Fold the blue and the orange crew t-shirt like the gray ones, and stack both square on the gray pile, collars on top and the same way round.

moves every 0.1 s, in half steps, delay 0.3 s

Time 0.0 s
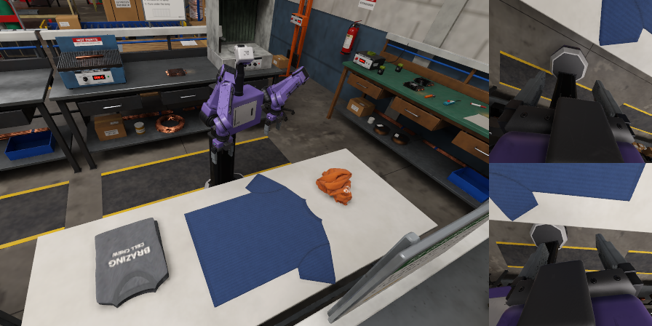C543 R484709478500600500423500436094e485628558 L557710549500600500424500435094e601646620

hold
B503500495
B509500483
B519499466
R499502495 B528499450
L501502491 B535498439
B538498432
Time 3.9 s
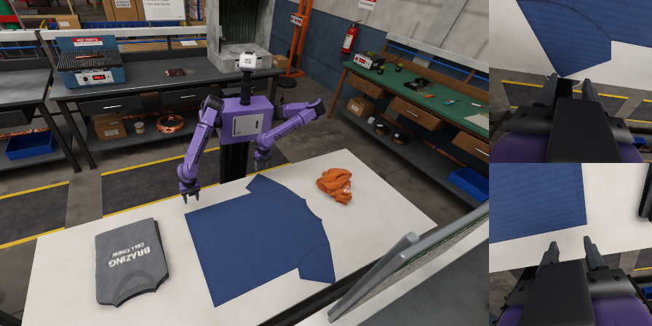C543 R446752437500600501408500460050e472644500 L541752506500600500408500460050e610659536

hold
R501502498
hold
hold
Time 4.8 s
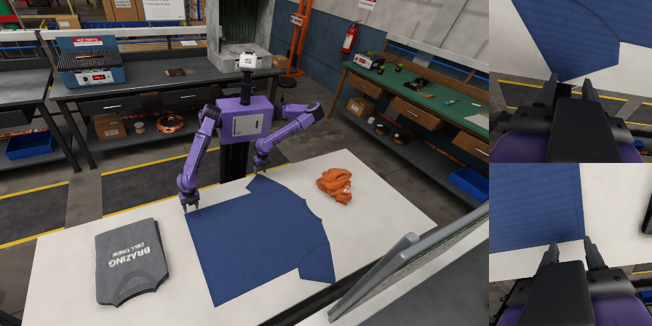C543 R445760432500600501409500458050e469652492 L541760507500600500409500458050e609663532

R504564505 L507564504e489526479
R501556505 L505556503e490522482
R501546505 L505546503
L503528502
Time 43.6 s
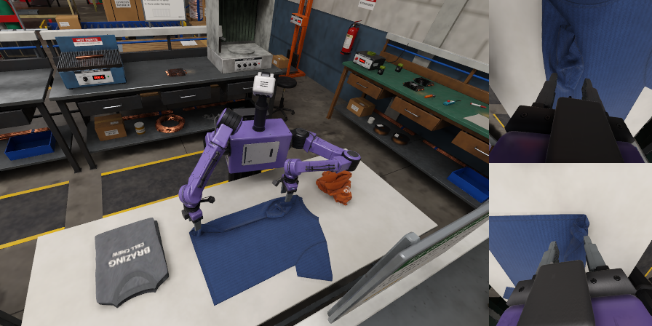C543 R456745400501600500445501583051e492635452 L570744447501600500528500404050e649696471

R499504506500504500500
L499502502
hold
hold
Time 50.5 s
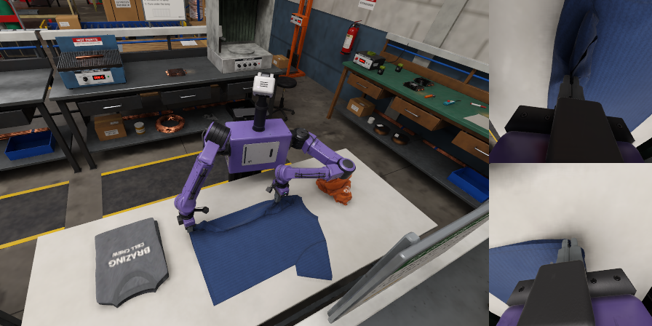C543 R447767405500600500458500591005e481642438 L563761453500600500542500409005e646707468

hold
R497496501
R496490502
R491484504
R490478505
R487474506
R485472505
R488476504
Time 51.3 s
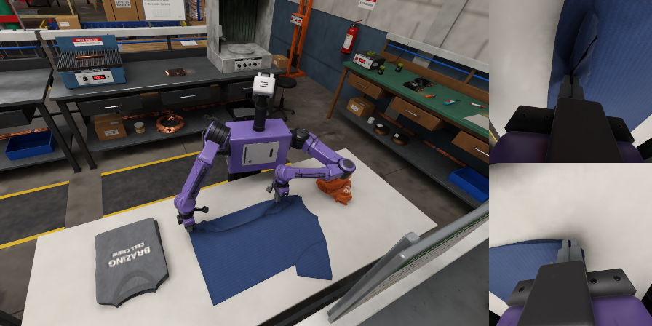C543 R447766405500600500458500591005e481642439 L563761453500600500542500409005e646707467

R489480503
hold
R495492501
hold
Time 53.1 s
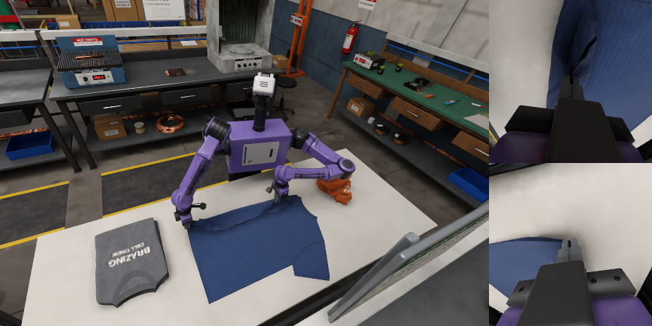C543 R445762406500600500458500591005e481640441 L563763454500600500542500409005e646708468

R506546501e482524472 L498542503
R504540500e482522475 L498538503
R503532502500500500508e486518480 L496530502500500500507
R503520499e491512488 L497520501
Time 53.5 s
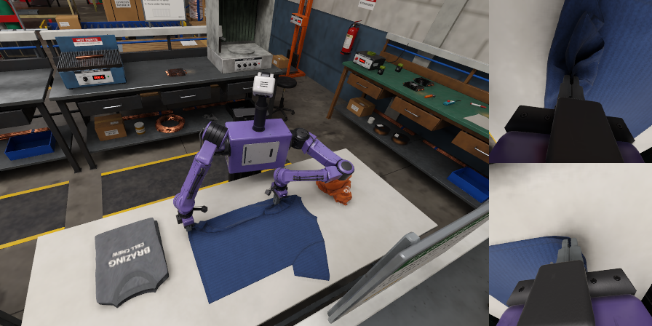C543 R446769407500600500458500591005e478642437 L563769454500600500542500409005e645711468

R501512498500500500513e497508493 L500512500500500500508
R503506495e500506496 L501506498
R503502495498500499506e502504497 L502502497500500500506
R504500493e504502498 L502502497
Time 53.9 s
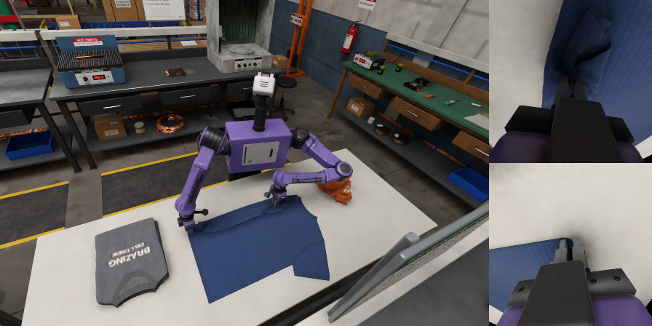C543 R446774407500600500458500591013e476645434 L562774455500600500542500409012e645714468

R504500493500500500506e504502498 L502502497500500500507
Re503502499 L502502497
R501500494500498500507 L502502497500500500506
R501500494
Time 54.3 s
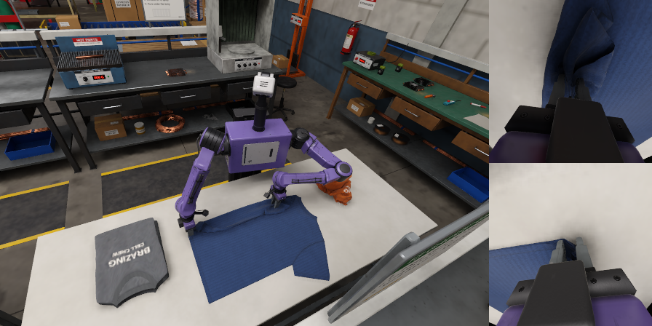C543 R447775407500600500458500591024e476646433 L562774455500600500542500409023e645714469

R502498492500500500506 L502502497502500501506
R504500493 L502502497
R504500493500500500506 L503502495500500500506
R504500493
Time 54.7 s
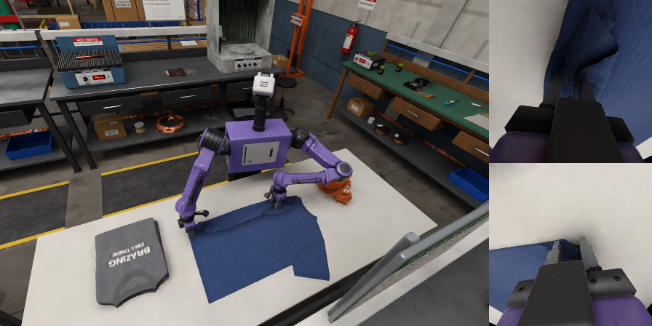C543 R447775406500600500457500590037e477646433 L562774454500600500542500409036e645714469

R503500495500500500506 L502502497500500500506
R503500495 L502502497
R503500495500500500506 L502502497502500501507
R504500493
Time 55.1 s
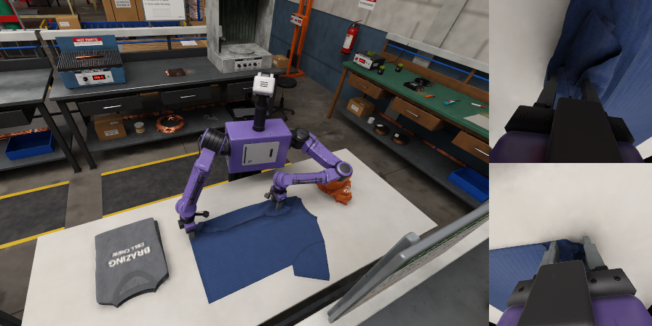C543 R448775405500600500458500591049e477647433 L563774454500600500542500409048e645714469

L502502497
R501500494
R500498496 L501500498
R501488498 L501490498
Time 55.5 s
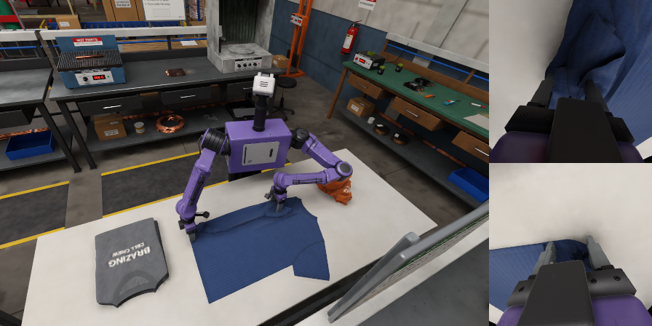C543 R448775404500600500458500591060e478647433 L563774453500600500542500409060e645714469

R503474502 L501476498
R505454503 L500456500
R509436505 L500438500
R510426506 L501428503
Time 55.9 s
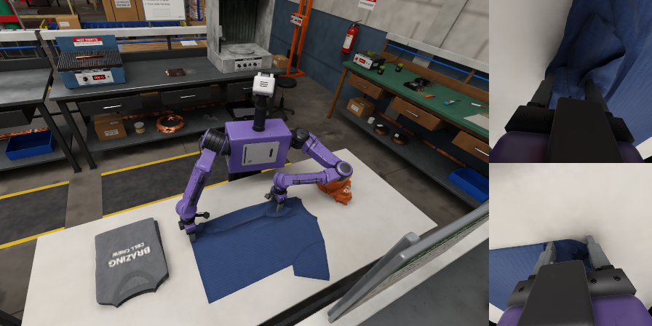C543 R448774403500600500457500590060e478647433 L563774453500600500542500409060e645714469

R510422506e543466552 L502426501
R509432505 L502434501
R507444504 L500446500
L500464500
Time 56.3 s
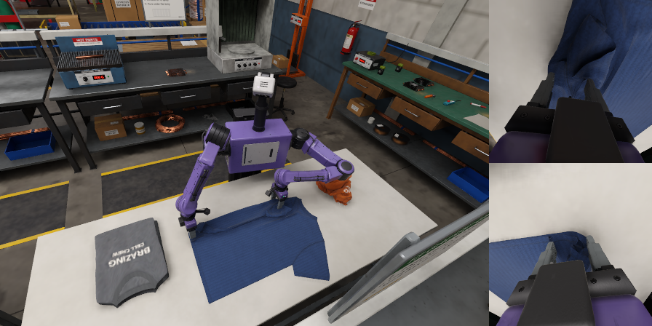C543 R449766404500600500457500591060e482642438 L563766453500600500542500409060e646710468

R502482501 L499482502500500500500
hold
hold
hold
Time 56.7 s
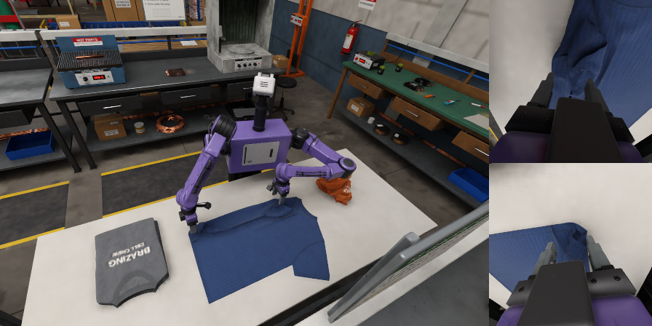C543 R451757404500600500457500591060e487638445 L563757453500600500542500409060e646705467

R508500510500500500497 L502502497500500500497
R517502522500500500495 L504506493500500500491
R530506539 L506514490
R537510551500500500496 L509522489500500500494
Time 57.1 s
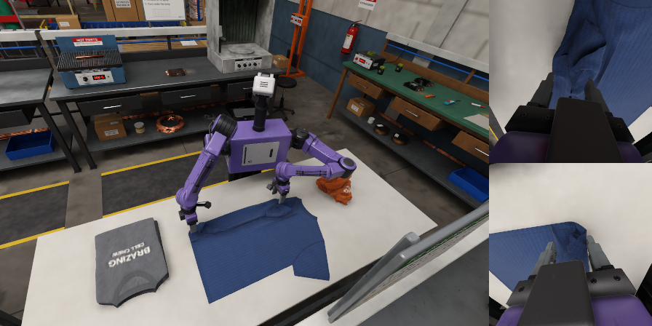C543 R451756404500600500458500591060e488638445 L563756453500600500542500409060e646705467

R539516552 L509528489
R535522547502502501500 L508532491498500499497
R528528536 L505536491
R519534523 L504540493
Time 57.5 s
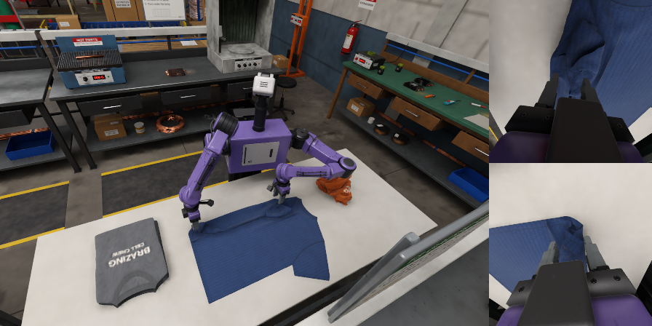C543 R454757409500600500458500591051e489636448 L564758452500600500542500409045e646705468

R512544514 L502546497
R509554508 L502548497
R505554503 L501546498e498530508
R502548501 L499538497e499524506
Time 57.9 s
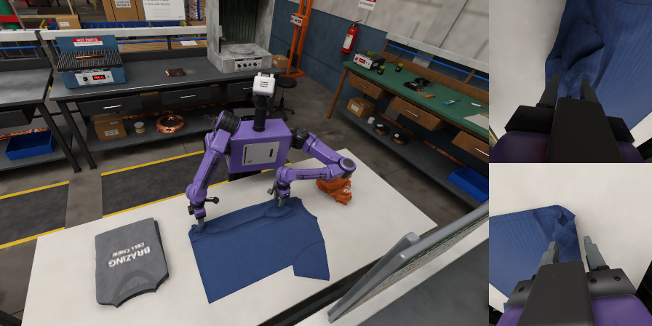C543 R459761415500600500458500591051e490636450 L565763451500600500542500409042e647707469

R502532501 L500526500
hold
hold
hold
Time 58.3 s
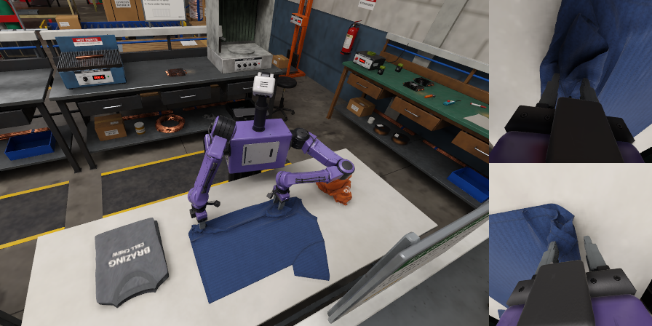C543 R460769416500600501458499591051e485639442 L565771450500600500542500409042e646711470

hold
hold
R499500497500500500493 L499500497500500500495
R500498496500500500487 L500500496500500500490
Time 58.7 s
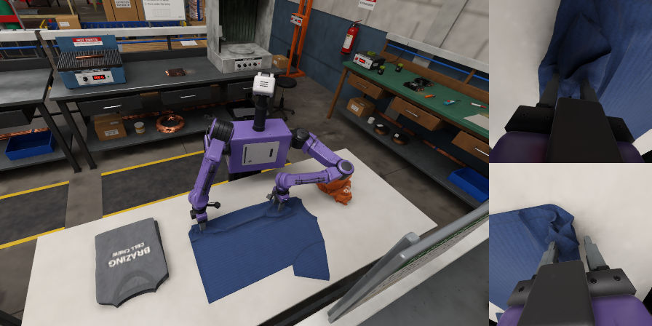C543 R460771416500600500458499591051e485640442 L565772450500600500542500409042e646712470

L501500494
R503498495500500500494 L504500493500500500495
R503500495 L504500493
R503500495500500500494e507504500 L504500493500500500495
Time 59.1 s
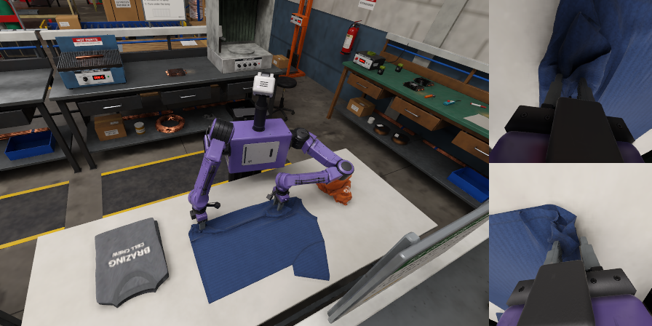C543 R460771416500600500458499591039e485640442 L565772450500600500542500409032e646712470

R503500495e507504500 L501500494
R502500497500500500494e507504500 L501502494500500500495
R502500497e505502499 L501502494
R502500497500500500494e503502499 L504502493500500500496
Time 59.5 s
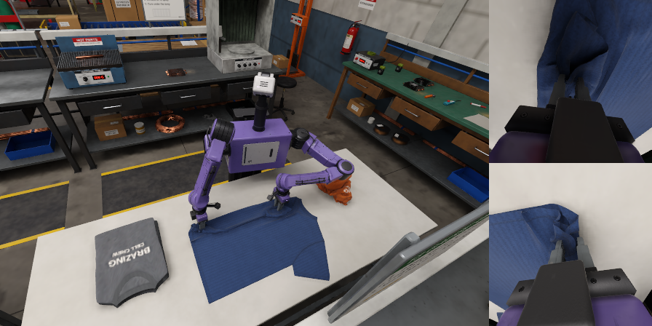C543 R460771415500600500458499591027e486640441 L566772449500600500542500409022e647712470

R501500494e503502499 L504500493
R503500495500500500493e503502499 L504500493500500500493
R503498495500500500493e503502499 L504500493500500500493
R503498495500500500495e503502499 L503502495
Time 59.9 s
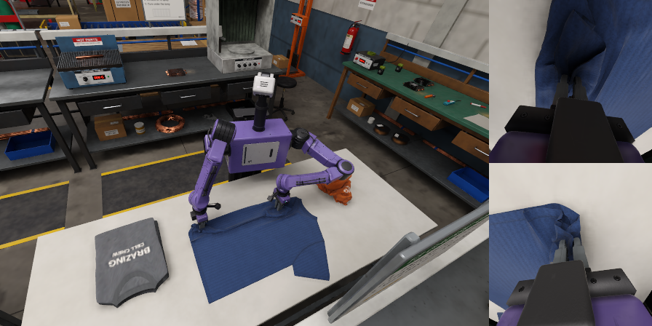C543 R461771414500600500458499591015e487640441 L566772448500600500542500409014e647712470

Re503502499 L503502495
hold
L501500498
hold
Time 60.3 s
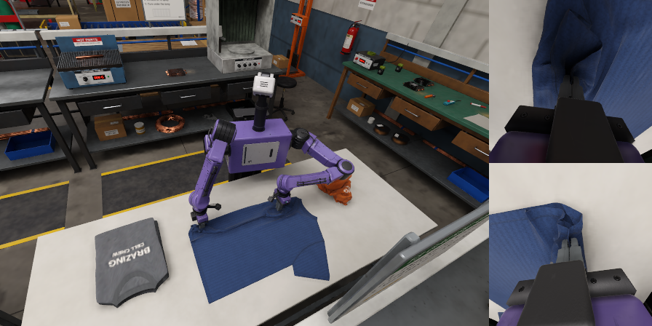C543 R461770413500600500458499591003e487641441 L566772447500600500542500409005e647711470

hold
L499498502
R499494502 L499492502
R496488502 L500482504
R495478504 L500470507
R495468504 L500458512
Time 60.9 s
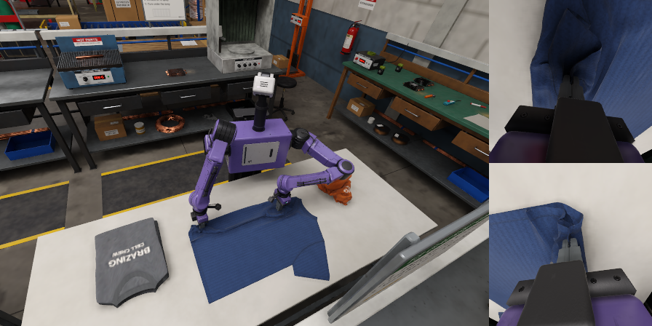C543 R461770413500600500458499591003e487641441 L567772447500600500542500409005e647711470

R494462506498498499500 L499450513
R494460506 L499448513502500501500
R494466506 L500456512
R495472504 L499464509
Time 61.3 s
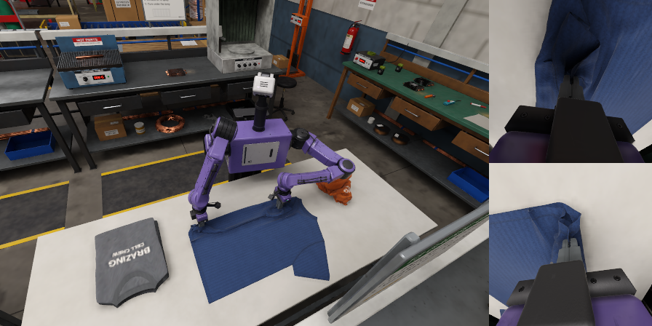C543 R461767414500600500458500591003e488639444 L567768448500600500542500409005e647710470

L501478505
R497490501 L501488503
hold
hold
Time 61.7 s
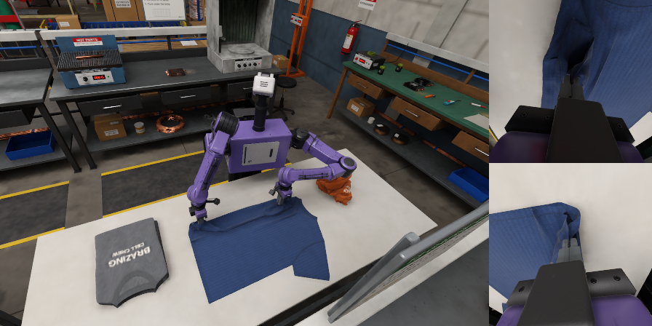C543 R460762414500600499458501591003e489636448 L566761449500600500542500409005e648706470

hold
hold
hold
R499498502 L500488504502500501500
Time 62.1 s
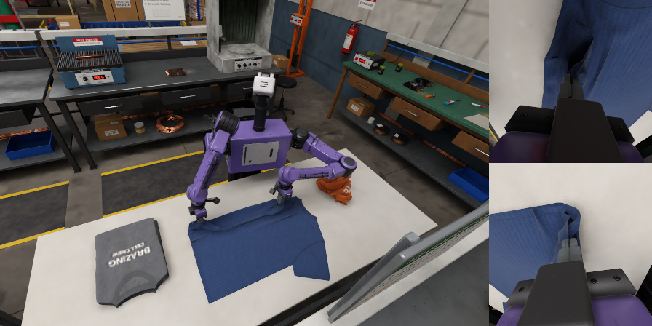C543 R460761415500600500458500591003e490636449 L567760450500600500542501409005e648706470

R497494505 L497476510503500502500
R492488509 L496458518505500503500
R490484513 L494446525510500503500
R489480514 L494438529510500503500
R491480515e510492518 L492434533511500505500e499486497
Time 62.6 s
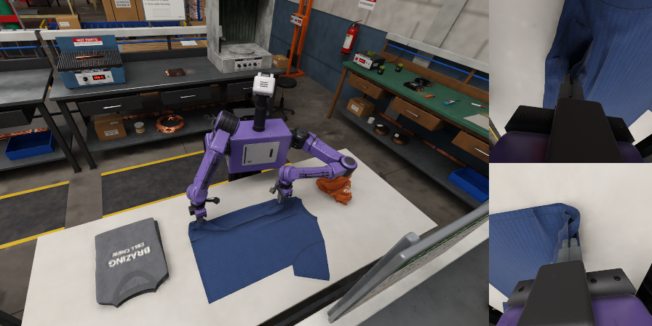C543 R459761415500600500458500591003e490636450 L566758450499600501542502409005e648705470

R490480517e512494519 L491434534511500505500
R490480517502502501500e509494520 L490432536513500506500
R489480519e505492519 L492434537511500505500
R489482519e502492520 L492434537511500505500
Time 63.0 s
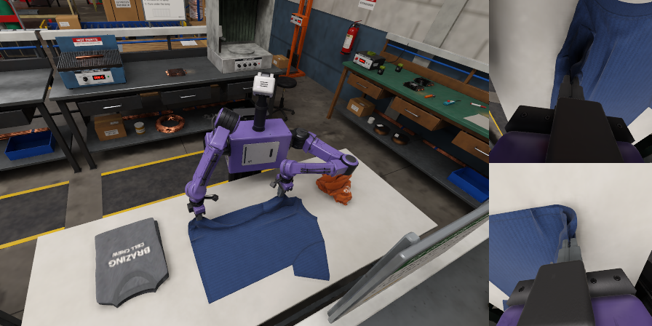C543 R458758417500600500457501591003e490634452 L565749455497600506542507410005e648702470

R488482521e502492520 L490436539511500505500
R488482521e502492520 L489436540511500505500
R488482521e502492520 L491438541511500505500
R489484522e502492520 L490438543511500505500
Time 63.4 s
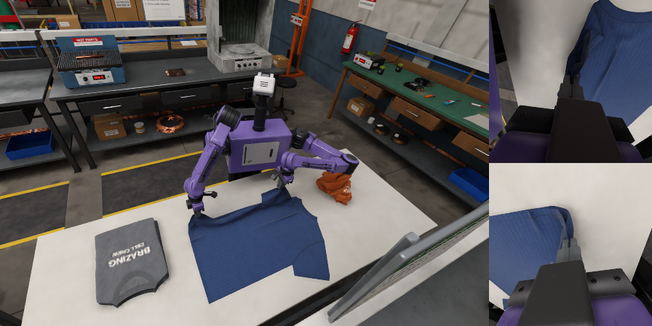C543 R456755420500600500458500591003e491633455 L564738460494599512542513410005e648700469

R488484523e501492522 L490438543513500506500
R488484523e502494520 L489440545513500506500
R489486519e503494518 L490448539511500505500
R491488515e502496513 L493460531
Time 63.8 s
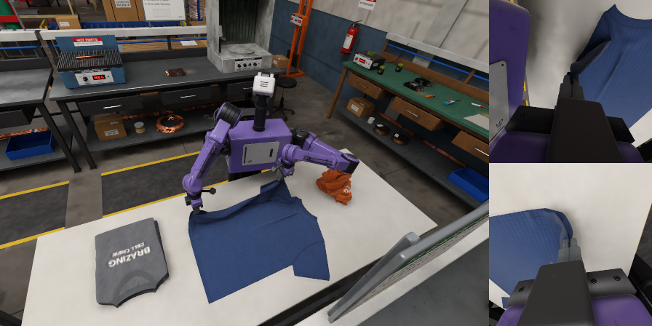C543 R454752423500600500458500591003e491631459 L562729466492598517541519411005e647698468

Re500498507 L495474520
L498486511
L500494504502500501500
hold
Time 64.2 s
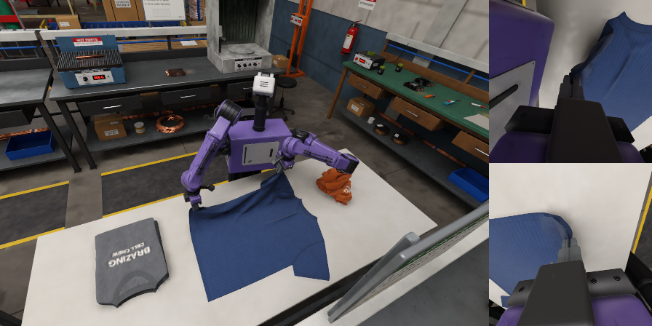C543 R453750426500600500458500591003e492630462 L561721472489597522541525412005e645696466

hold
hold
hold
hold
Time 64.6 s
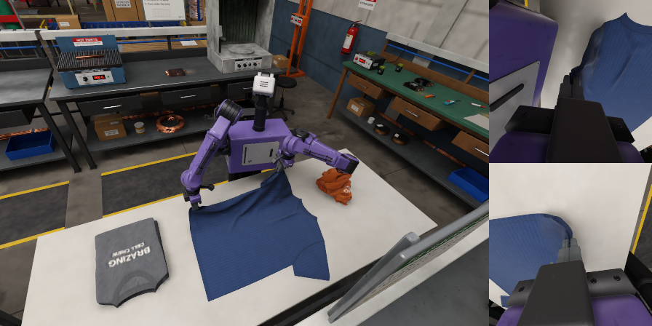C543 R452750426500600500458500591003e492630462 L561720473489597523541525412005e645696465

hold
hold
hold
hold
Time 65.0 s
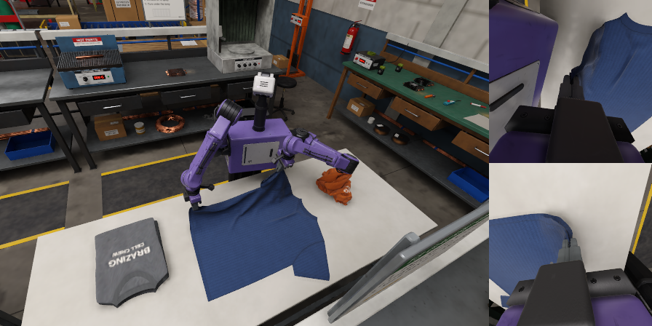C543 R452750426500600500458500591003e492630462 L561720473489597523541526412005e645696465

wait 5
Re475492506
Re452484513
Re434478521
Re428480522 L499500502
R499500497502500501500e438486516 L500500500
R505504491506500501500 L501504494503500499500
R510508483513500506500 L505508484506500501500
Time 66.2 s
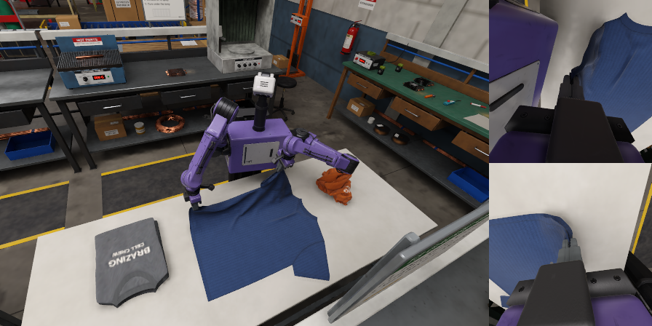C543 R452750426500600500458500591003e486628464 L561720473489597523541526412005e645696465

R519514472522500511500 L509512473510500503500
R525518463529498513500e552538431 L512516465511500505500
R527518460533498515500e553546425 L515520460513500506500
R525518463533498515500 L514524457512500507500
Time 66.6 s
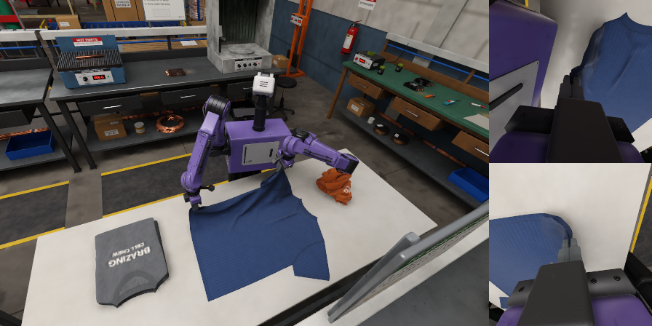C543 R453750425499600503458497591003e480627464 L561720472489596524541526413005e645696466

R520516468529500513500 L515526456512500507500
R518516471524500510500 L516528454512500507500
R516514474523500509500 L517530452513500506500
R515512476520500510500 L518532450513500506500
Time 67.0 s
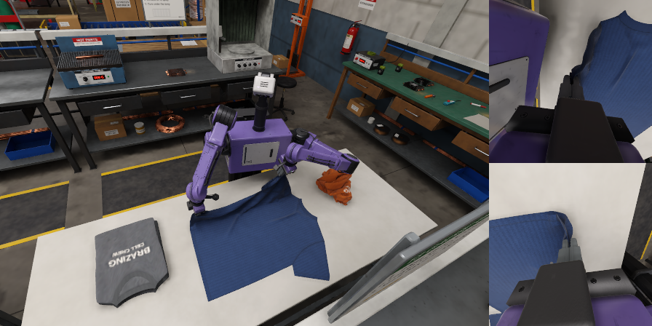C543 R456753420492598519458480589003e488633453 L563723467486594530540533415005e647698468

R514512478520500510500 L520534449513500506500
R514512478518500509500e506532464 L521534450515500507500
R512510479518500509500e499530464 L521536450515500507500
R511510481518500509500e493528465 L521538450515500507500
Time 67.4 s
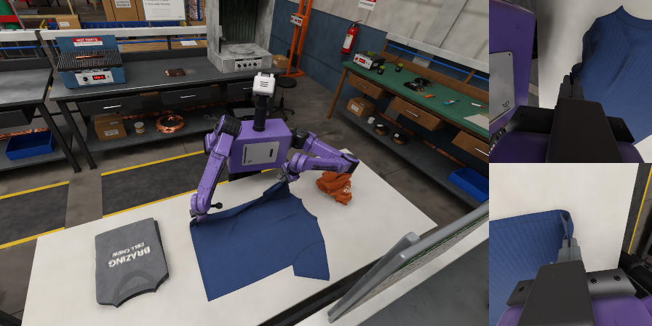C543 R459755415486594531460466585003e493639446 L565727460483591537539541417005e649700470

R509510482518500509500 L520540449513500506500
R509510482520500510500 L520540449513500506500
R509512482520500510500 L520540451513500506500
R510512483518500509500 L519540453513500506500
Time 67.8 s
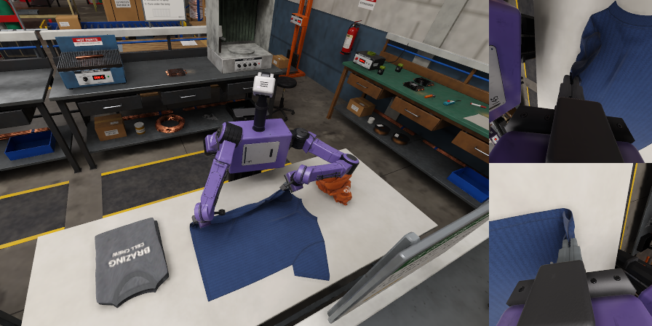C543 R461757412482590540462456581003e493644440 L568733452480587544537548421004e649702471

R509514485516500508500 L519542453512500507500
R509514485513500506500 L518542455510500506500
R508514484513500506500 L519544458510500506500
R508514484511500505500 L518544459510500503500
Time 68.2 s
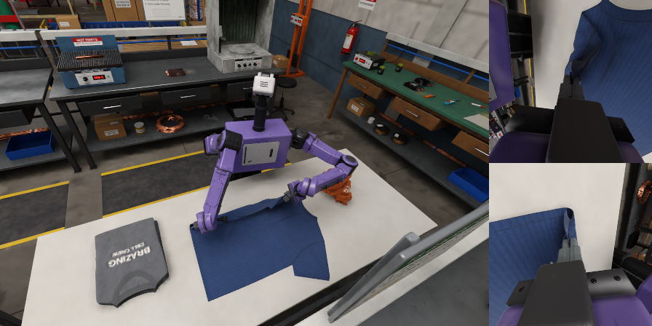C543 R462758409478584549464446576003e494650435 L571739444477583550535555425004e648703470

R509516485511500505500 L518544459510500503500
R509516485511500505500 L518544459510500503500
R508518486510500506500 L518546459510500503500
R508518486510500506500 L517548461511500505500
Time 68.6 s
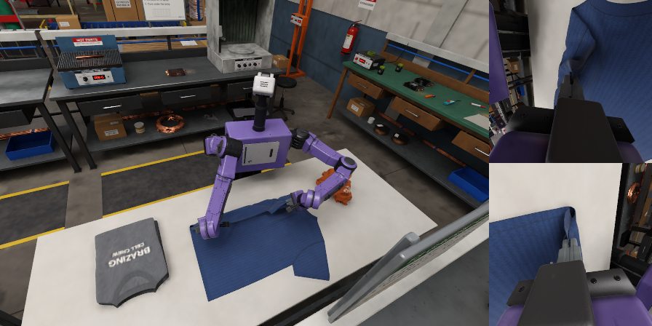C543 R464761407475580555466440572003e495655431 L574746437474579555533561428004e646705468

R508520486510500506500 L517548461509500505500
R508520486510500503500 L517550461509500505500
R507520488510498503500 L516550463509500505500
R507520488510500503500 L516552463510500503500
